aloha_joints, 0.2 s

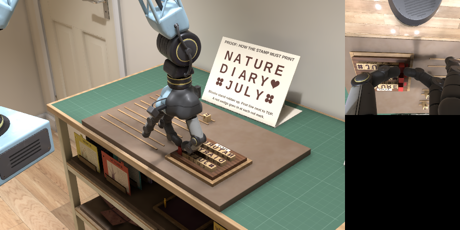R joints 45 28 9 131 -6 21 -104, 446 -282 60, 2 3 -100, 30 95 3, 7, tips 0 -18 158, 30 111 167, 0 12 160, -30 116 164. Torso joints 541. Camera -443 -854 695, 74 49 -46, 53 -84 -5
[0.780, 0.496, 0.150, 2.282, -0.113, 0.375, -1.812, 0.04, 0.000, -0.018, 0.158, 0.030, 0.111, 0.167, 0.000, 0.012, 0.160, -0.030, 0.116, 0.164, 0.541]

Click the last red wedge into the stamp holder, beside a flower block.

[0.777, 0.507, 0.147, 2.280, -0.115, 0.368, -1.810, 0.00, 0.000, -0.013, 0.156, 0.030, 0.103, 0.172, 0.000, 0.005, 0.157, -0.030, 0.110, 0.169, 0.540]
